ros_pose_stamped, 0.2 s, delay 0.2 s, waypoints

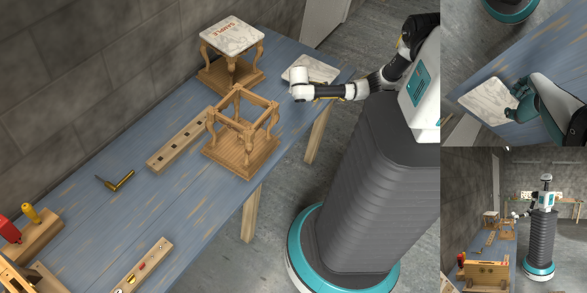R 239 -465 97, -38 -87 -33, 12 30 -95, 34, tips 15 22 125, 21 71 125, 4 71 125, -12 71 122, -27 74 109. Base. Camera 633 791 1268, -1 -62 -79, -100 2 0
pose: {position: {x: 0.2389, y: -0.4653, z: 0.0975}, orientation: {x: -0.162, y: -0.798, z: 0.567, w: 0.123}}
gripper: {position: 0.0337}
thumb: {thumb_x: 0.0155, thumb_y: 0.0224, thumb_z: 0.1246}
index: {index_x: 0.0208, index_y: 0.0708, index_z: 0.1252}
middle: {middle_x: 0.0037, middle_y: 0.0714, middle_z: 0.1249}
ring: {ring_x: -0.0124, ring_y: 0.0715, ring_z: 0.1218}
little: {little_x: -0.0272, little_y: 0.0740, little_z: 0.1091}
base: {forward: 0.0000, left: 0.0000, turn_left: 0.000}

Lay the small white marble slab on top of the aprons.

pose: {position: {x: 0.2502, y: -0.4752, z: 0.0575}, orientation: {x: -0.271, y: -0.791, z: 0.519, w: 0.177}}
gripper: {position: 0.0332}
thumb: {thumb_x: 0.0154, thumb_y: 0.0230, thumb_z: 0.1241}
index: {index_x: 0.0208, index_y: 0.0700, index_z: 0.1252}
middle: {middle_x: 0.0037, middle_y: 0.0714, middle_z: 0.1247}
ring: {ring_x: -0.0125, ring_y: 0.0721, ring_z: 0.1218}
little: {little_x: -0.0272, little_y: 0.0746, little_z: 0.1091}
base: {forward: -0.0001, left: 0.0000, turn_left: 0.000}
